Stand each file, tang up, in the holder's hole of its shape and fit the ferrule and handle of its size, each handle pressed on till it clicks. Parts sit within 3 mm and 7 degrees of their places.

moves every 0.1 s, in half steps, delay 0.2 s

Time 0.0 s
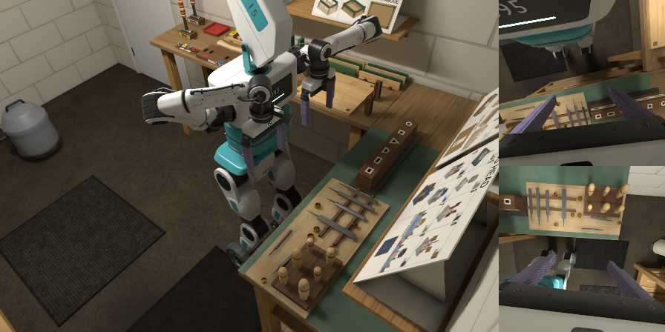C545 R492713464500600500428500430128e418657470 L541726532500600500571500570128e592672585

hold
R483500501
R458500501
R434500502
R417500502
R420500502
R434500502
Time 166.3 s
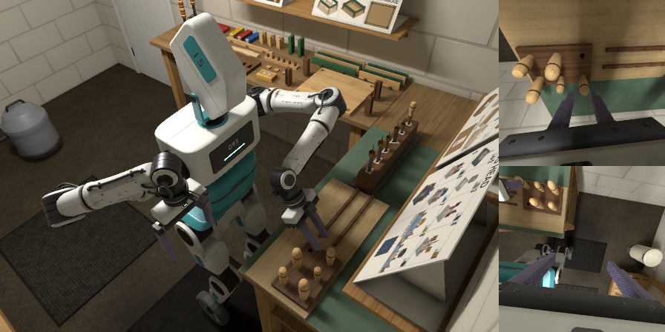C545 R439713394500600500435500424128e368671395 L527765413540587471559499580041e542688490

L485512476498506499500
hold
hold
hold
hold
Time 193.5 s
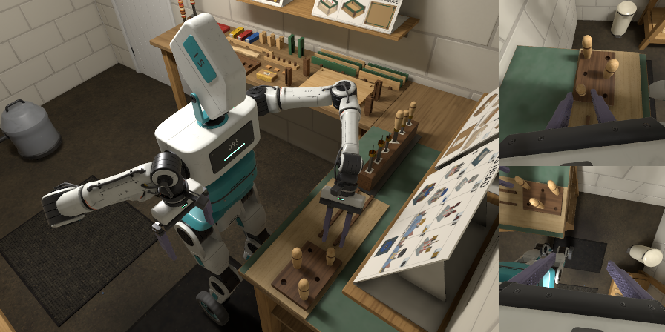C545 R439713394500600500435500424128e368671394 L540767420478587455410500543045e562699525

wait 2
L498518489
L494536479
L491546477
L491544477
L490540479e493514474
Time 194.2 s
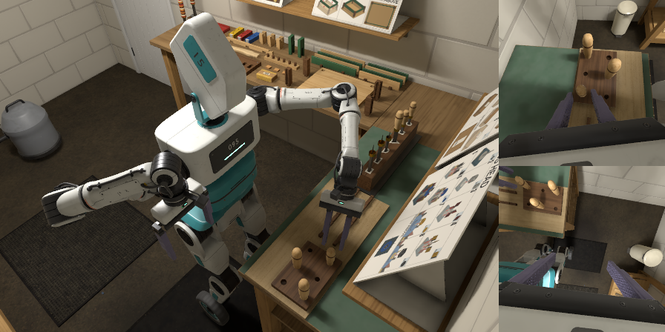C545 R439713394500600500435500424128e368671394 L539772417478587455410500543045e561702521

L491534482e494514477
L495520489e496506488
hold
hold
L500498500500500500460
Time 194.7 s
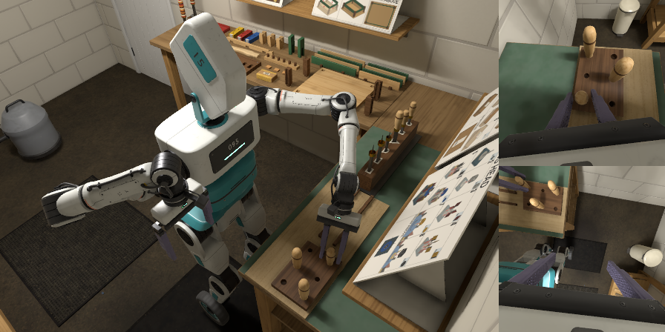C545 R439713394500600500435500424128e369671395 L537781413478587455410500543045e560705516

L500500500500500500460
L500500500500500500460
hold
L500500500500500500473
hold
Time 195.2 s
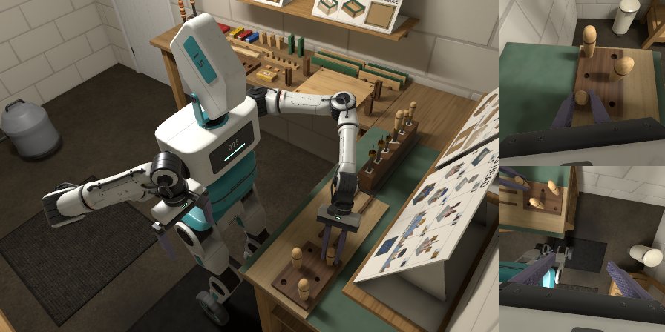C545 R439713394500600500435500424128e369671395 L537781413478587455410500543027e560705516

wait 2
L502470501
L508442503
L532436517
L561444531
L588456544
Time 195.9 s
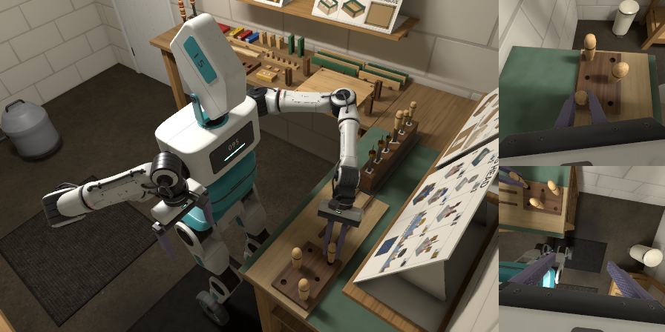C545 R439713394500600500435500424128e369671395 L540771415479587455410500543027e561701519

L603466551
L605470558
L602470563
L598470570e505492544
L591468577
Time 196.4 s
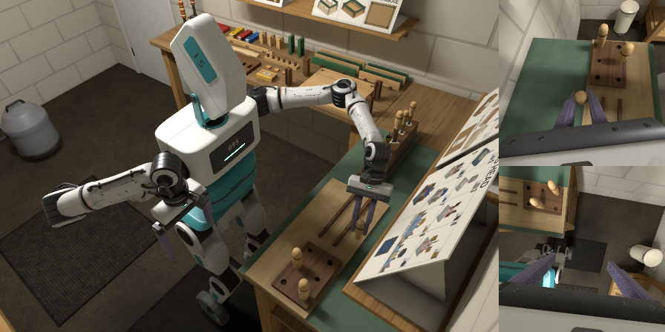C545 R439713394500600500435500424128e369671395 L566761430478586455410500544027e563701533

L582468586
L576468591
L571468595
L565468601
L560468605
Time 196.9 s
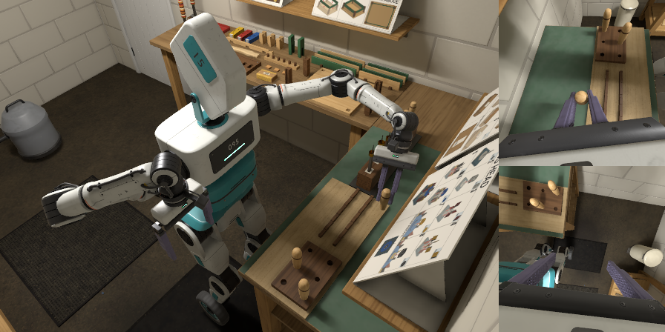C545 R439713394500600500435500424128e368671394 L589752454478586455410500543027e563700548

L555468606
L548470609e489486546
L541472611
L535470614
L528472617
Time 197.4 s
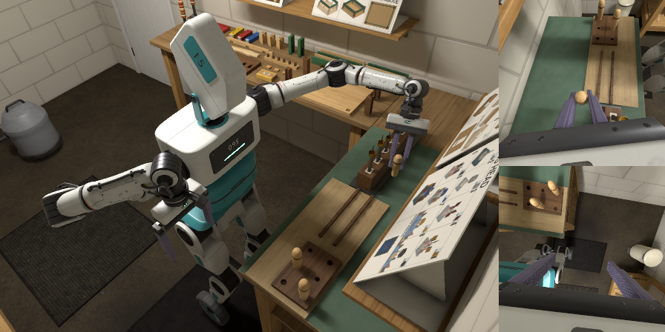C545 R439713394500600500435500424128e369671395 L603743484478586455410500543027e560698562

L521472620
L514474620
L511476613
L511480603
L508496575
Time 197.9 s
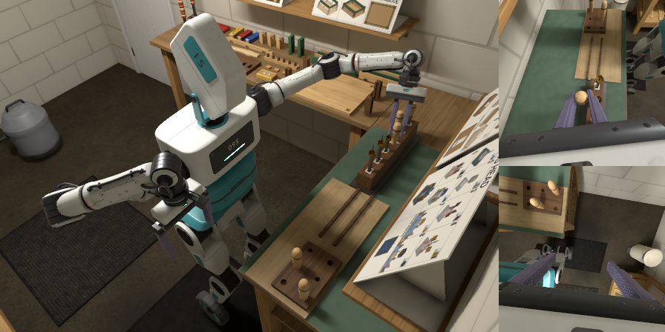C545 R439713394500600500435500424128e369671395 L608736516479586454410500543027e556698574

L505514547
L503514521
L501506506
hold
hold
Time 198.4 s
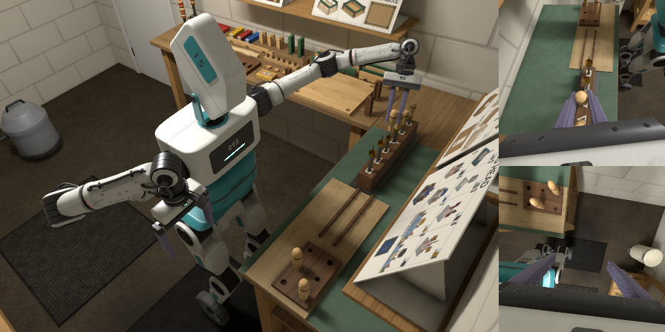C545 R439713394500600500435500424128e368671395 L609737528478587455410500543027e554699577

hold
hold
L500504500
L500508500
L500510500
L500510500
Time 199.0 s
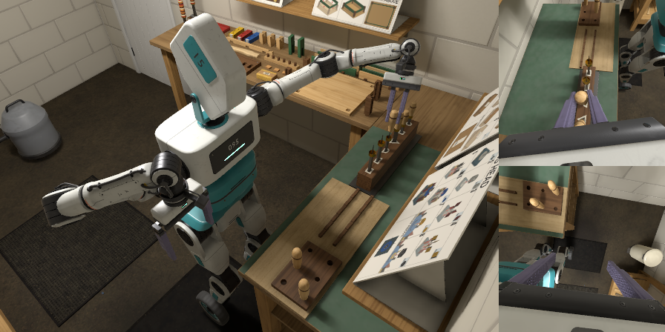C545 R439713394500600500435500424128e369671395 L609738528478587455410500543027e554700577

L500510500
L500510500
hold
hold
hold
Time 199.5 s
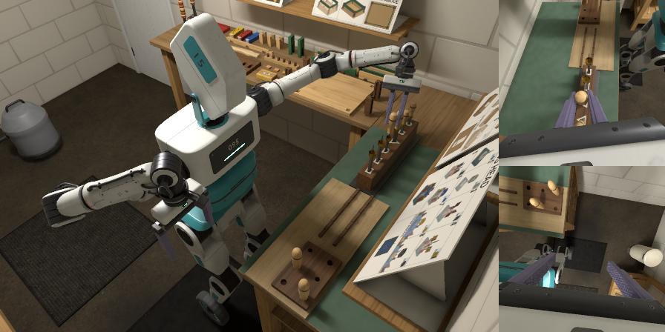C545 R439713394500600500435500424128e369671395 L609740528478587455410500543027e554701578

L500520500
L500542500
L502544501
L502534501
L500526500
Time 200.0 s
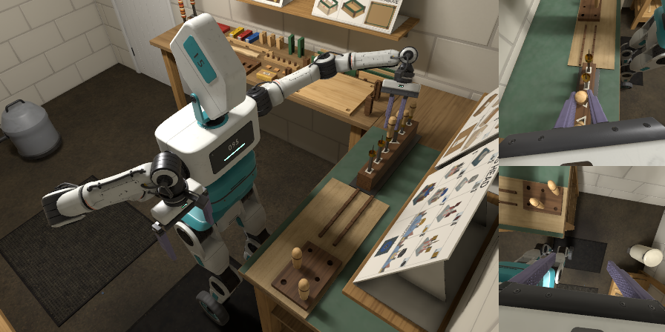C545 R439713394500600500435500424128e369671395 L609747528478587455410500543027e553703580

L500522500
L501524503
hold
hold
L502510501502500501500
L502502501502500501514
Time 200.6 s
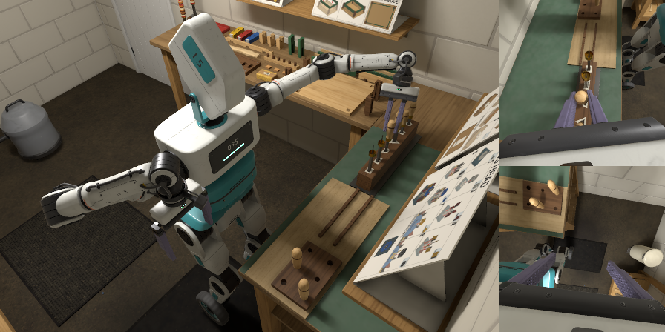C545 R439713394500600500435500424128e368671395 L609749528479586454410501544027e553704580

L502500501
hold
hold
hold
hold
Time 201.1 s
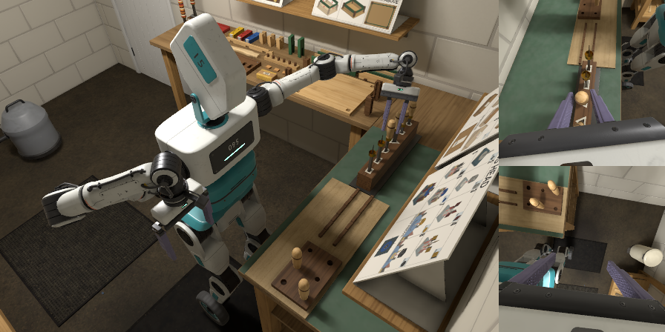C545 R439713394500600500435500424128e369671395 L609749528478586455410500544041e553704580

hold
hold
hold
L500468500
L497438498500500500508e505474489
